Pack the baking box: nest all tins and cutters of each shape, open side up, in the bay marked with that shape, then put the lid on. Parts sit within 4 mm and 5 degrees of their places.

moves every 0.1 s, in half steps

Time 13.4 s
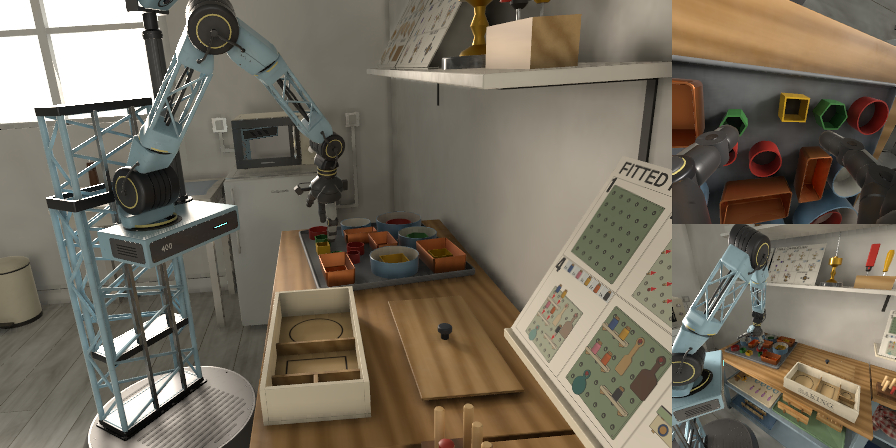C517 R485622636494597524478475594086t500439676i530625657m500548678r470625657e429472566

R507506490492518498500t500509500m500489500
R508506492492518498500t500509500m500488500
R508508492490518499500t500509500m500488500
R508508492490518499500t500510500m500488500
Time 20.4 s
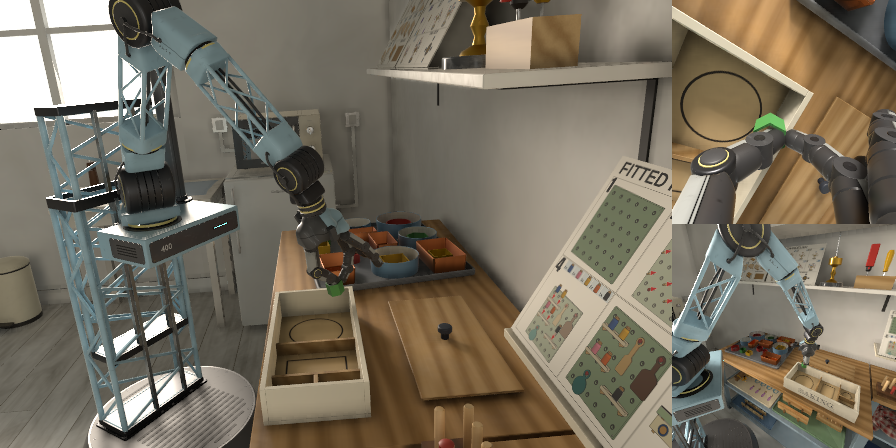C517 R493619521525596515583470546000t500489675i530602674m500509677r470595677e401469540

R498498400502520492500e507512482
R496500398502520492500e507516480
R498500400502520492500e507518478
R498498402502520492500e507518476
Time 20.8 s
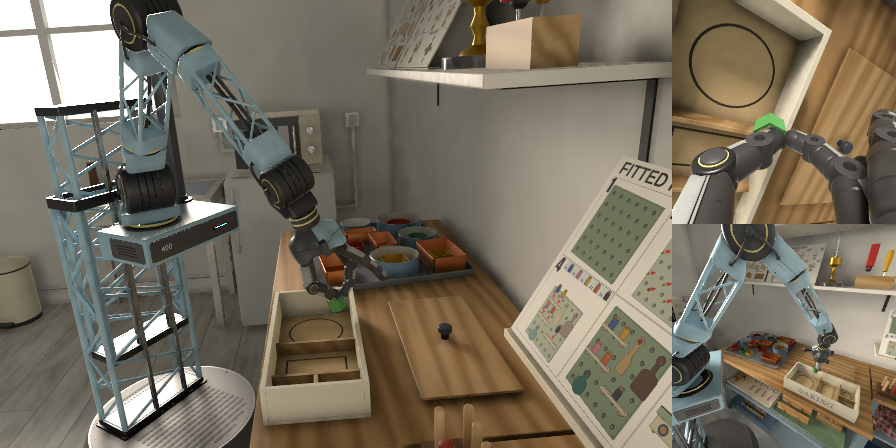C517 R493618500532594514588465533000t500489675i530602674m500509677r470595677e402472536

R498498400502520492500e510518475
R498500402500520492500e510520475
R496500402500520492500e508522472
R496500402500520492500e510524473
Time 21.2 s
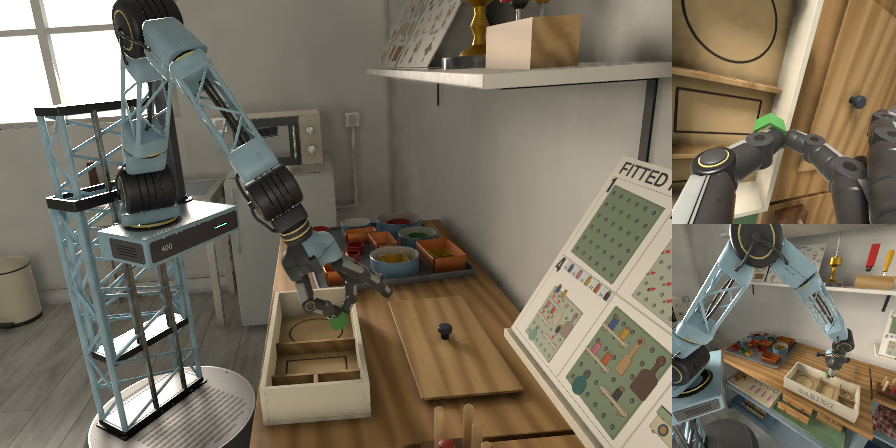C517 R493618480539592511589460520000t500489675i530602674m500509677r470595677e404476531

R498498400500520492500e510526471
R498500400500520492500e512528471
R497498408498520492500e508526470
R497500420498516494500e509524477
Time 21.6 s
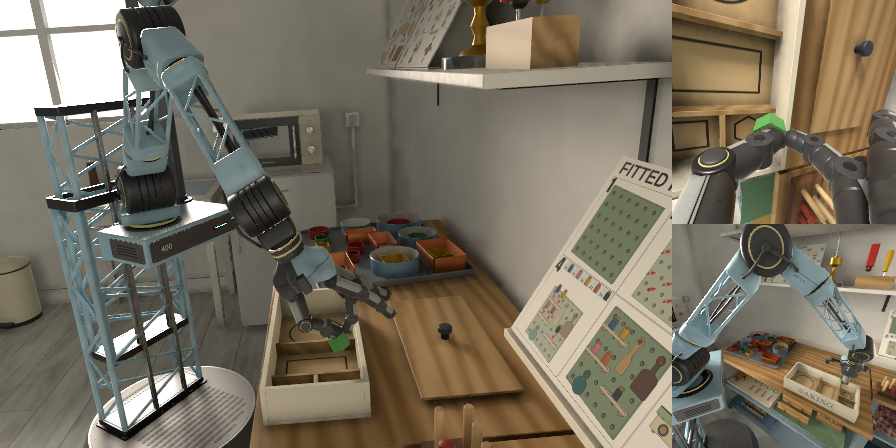C517 R493618460544589506589455507000t500489675i530602674m500509677r470595677e407482525

R499498444498512496500e507516482
R500500472e502508492
R500500494498502498500e500502498
hold
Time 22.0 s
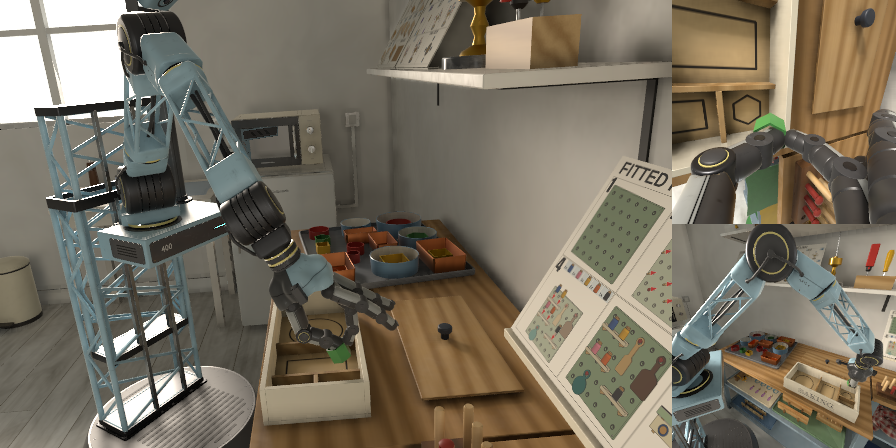C517 R493618452546589503589454503000t500489675i530602674m500509677r470595677e407484522

hold
hold
R492514498496500504500
R484532497494500508500
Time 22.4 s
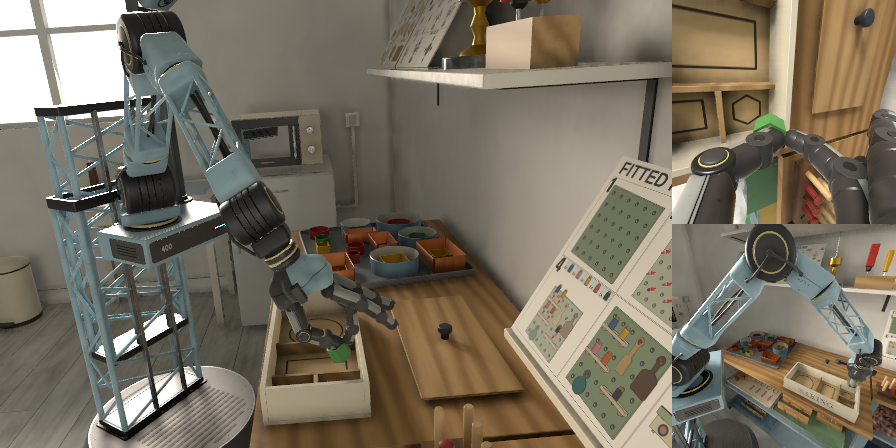C517 R493619452546589502589454503000t500489675i530602674m500509677r470595677e408484523

R488554499
R496564500
R498566500
R500558500
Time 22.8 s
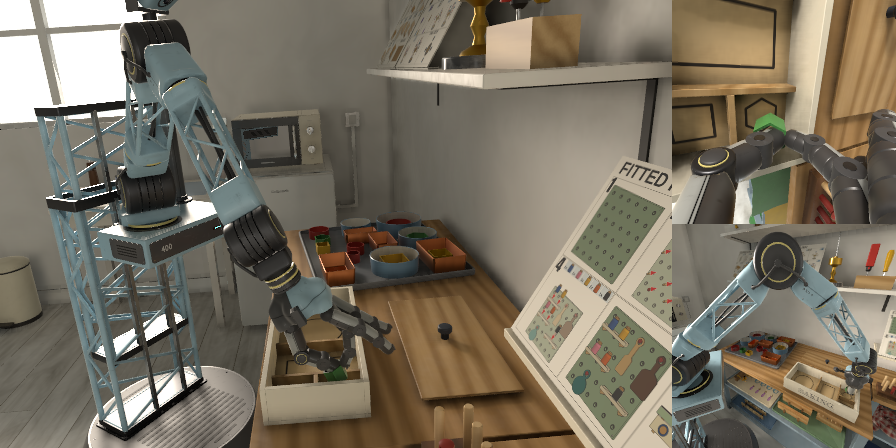C517 R491631452544590501590456504000t500489675i530602674m500509677r470595677e410489518

R500544500
R500530500
R500516500
hold
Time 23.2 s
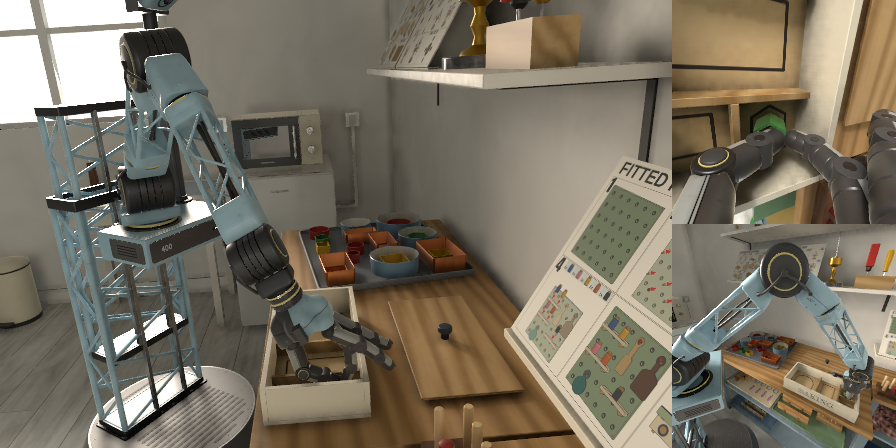C517 R491638452544590501590456504000t500489675i530602674m500509677r470595677e410493515

hold
hold
Rt500505498i500503498m500491496
Rt500501500i500501500m500499500
Rt500499500m500501500
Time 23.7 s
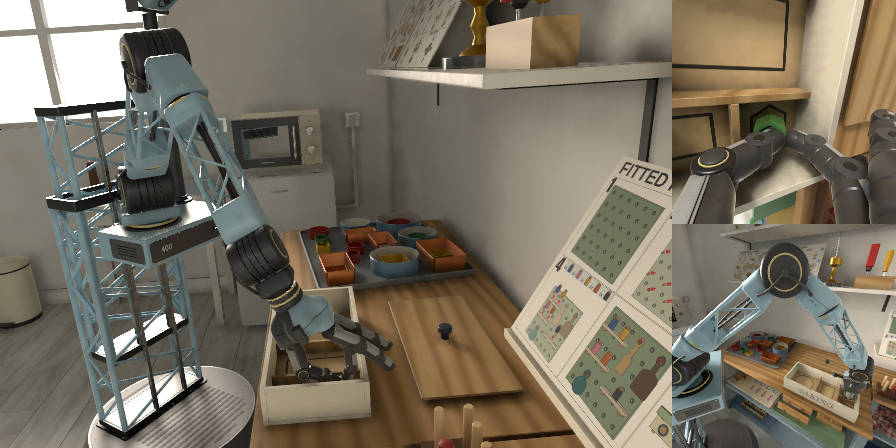C517 R491638452544590500590456504000t500488676i530601675m500511678r470595677e410493515

hold
Rt500499499m500500499
Rt500498500m500501500r500502499
Rt500494500i500505497m500505500r500507496
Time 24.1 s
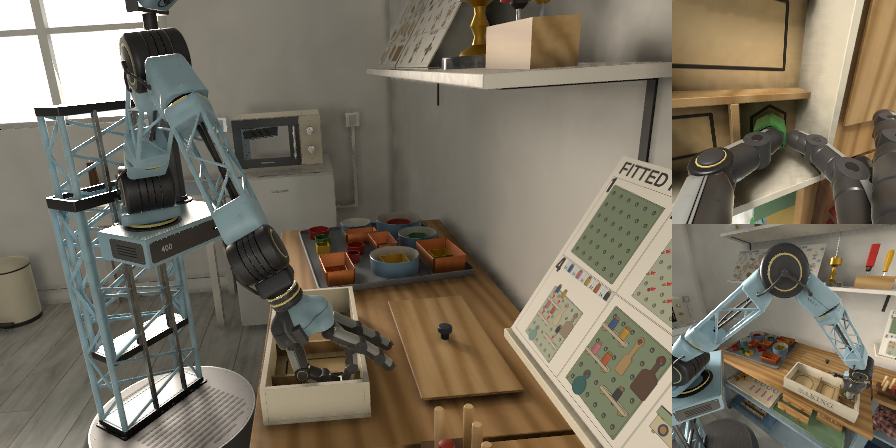C517 R491638452544590500590456504003t500486676i530602674m500512678r470596676e410493515

Rt500494500i500513491m500505500r500517491
Ri500515489r500521487
Rt500498500i500510493
R500494500i500511491
